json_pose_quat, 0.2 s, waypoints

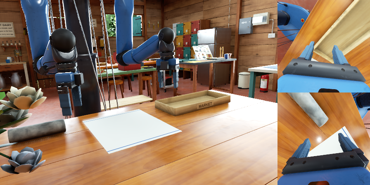R 397 -168 90, 1 1 -100, -86 50 0, 94. L 342 283 99, 3 1 -100, 86 51 3, 62. Base. Camera 1090 -279 284, -86 46 -22, 48 88 -5
{"right": {"position": [0.397, -0.168, 0.090], "rotation": [0.006, -0.499, 0.867, 0.005], "gripper": 0.094}, "left": {"position": [0.342, 0.283, 0.099], "rotation": [0.010, 0.495, 0.868, 0.013], "gripper": 0.062}, "base": [0.000, 0.000, 0.000]}

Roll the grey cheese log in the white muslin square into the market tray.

{"right": {"position": [0.385, -0.212, 0.084], "rotation": [0.002, -0.583, 0.813, 0.000]}, "left": {"position": [0.339, 0.234, 0.095], "rotation": [0.004, 0.580, 0.815, 0.006], "gripper": 0.057}}
